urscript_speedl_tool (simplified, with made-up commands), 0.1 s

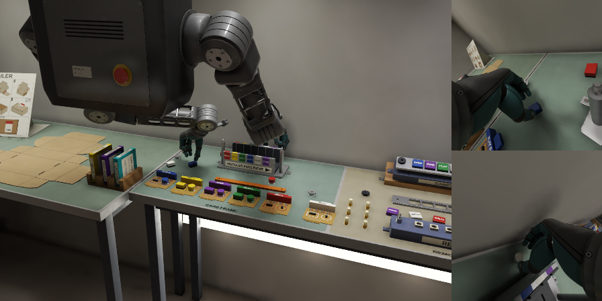R 192 603 1487, 0 100 0, 95 0 31, 37, tips 15 21 124, 24 72 125, 7 73 125, -10 40 66. L -127 606 1426, -6 100 8, 64 10 -77, 31, tips 15 -24 124, 24 -70 126, 6 -70 125, -10 -40 66. Base. Camera 650, 0 38 93, 100 0 0

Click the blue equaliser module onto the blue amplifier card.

right: speedl(in_tool([0.000, 0.000, 0.000, 0.00, 0.00, 0.00]), a=5)
right: rq_move(157)
right: set_thumb([0.000, 0.000, 0.000])
right: set_index([0.000, 0.000, 0.000])
right: set_middle([0.000, 0.000, 0.000])
right: set_ring([0.000, 0.000, 0.000])
left: speedl(in_tool([0.008, 0.009, 0.050, 0.00, 0.00, 0.00]), a=5)
left: rq_move(193)
left: set_thumb([0.000, 0.000, 0.000])
left: set_index([0.000, 0.012, 0.001])
left: set_middle([0.000, 0.020, 0.000])
left: set_ring([0.000, 0.000, 0.000])
set_base([0.000, 0.000, 0.00])
